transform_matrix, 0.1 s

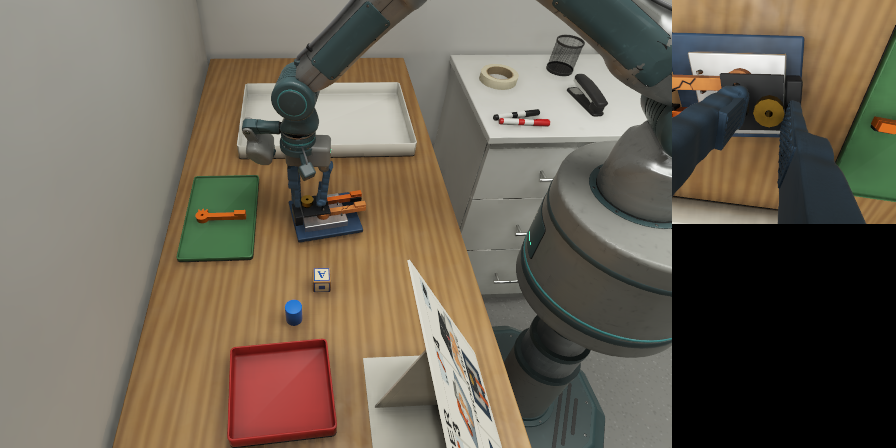R 628 170 66, 0 0 -100, 92 39 0, 32. Base. Camera 282 788 736, 27 -63 -73, -91 -42 3
matrix: -0.391 0.920 0.005 0.628 0.920 0.391 0.000 0.170 -0.002 0.004 -1.000 0.066; gripper: 0.032
base: 0.000 0.000 0.000

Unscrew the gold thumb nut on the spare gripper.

matrix: -0.391 0.921 0.004 0.626 0.921 0.391 -0.001 0.169 -0.002 0.003 -1.000 0.064; gripper: 0.014
